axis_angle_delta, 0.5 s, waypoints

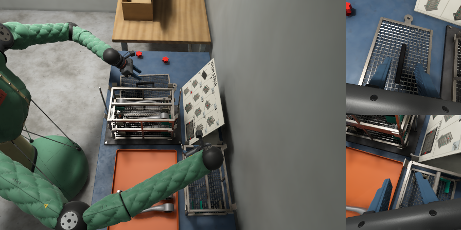R 951 -263 225, -21 53 -82, 91 42 4, 45. L 722 278 120, 67 1 -75, 2 -100 0, 45. Base. Camera 784 -694 1221, 9 53 -85, 100 -8 5

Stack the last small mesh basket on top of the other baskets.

right position: 8.2 -11.4 -6.3; rotation: 0.42 0.16 -0.90 30.6
left position: 0.0 0.0 0.0; rotation: -0.98 0.14 0.14 0.1
base: 0.0 0.0 0.0
